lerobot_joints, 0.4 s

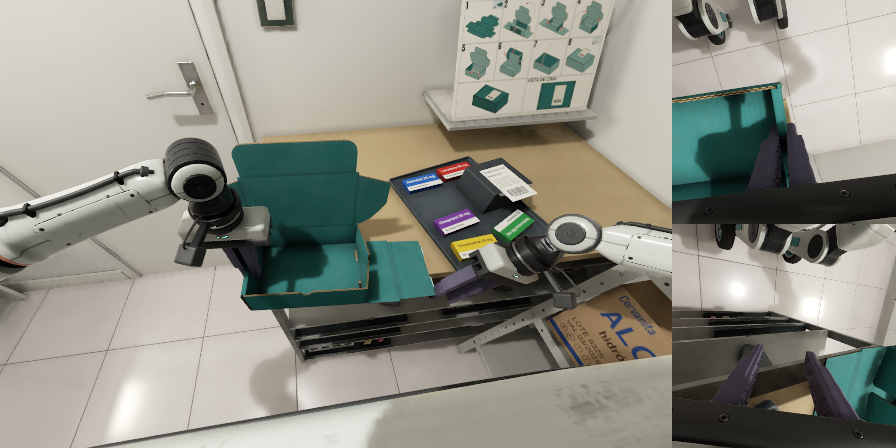R joints 33 82 -65 111 105 -48 16, 333 -280 806, 4 54 -84, 6 84 54, 56. L joints 68 35 -77 110 74 -96 67, 408 125 888, -1 0 -100, 7 100 0, 9. Torso joints 390. Base. Head -8 52. Camera 144 -11 1352, 61 -9 -79, -14 -99 0
{"right_j1.pos": 32.6, "right_j2.pos": 81.6, "right_j3.pos": -65.2, "right_j4.pos": 111.2, "right_j5.pos": 105.2, "right_j6.pos": -48.3, "right_j7.pos": 16.3, "right_grip.pos": 44, "left_j1.pos": 68.2, "left_j2.pos": 35.1, "left_j3.pos": -76.9, "left_j4.pos": 109.6, "left_j5.pos": 73.8, "left_j6.pos": -96.1, "left_j7.pos": 67.4, "left_grip.pos": 7, "t1.pos": 390.1, "forward.pos": 0.0, "left.pos": 0.0, "turn_left.pos": 0.0, "pan.pos": -8.0, "tilt.pos": 52.1}

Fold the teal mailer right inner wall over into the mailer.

{"right_j1.pos": 34.5, "right_j2.pos": 82.8, "right_j3.pos": -62.9, "right_j4.pos": 115.8, "right_j5.pos": 106.5, "right_j6.pos": -50.1, "right_j7.pos": 20.3, "right_grip.pos": 44, "left_j1.pos": 67.7, "left_j2.pos": 35.3, "left_j3.pos": -77.2, "left_j4.pos": 109.8, "left_j5.pos": 73.0, "left_j6.pos": -95.4, "left_j7.pos": 67.4, "left_grip.pos": 0, "t1.pos": 389.8, "forward.pos": 0.0, "left.pos": 0.0, "turn_left.pos": 0.0, "pan.pos": -8.1, "tilt.pos": 52.0}
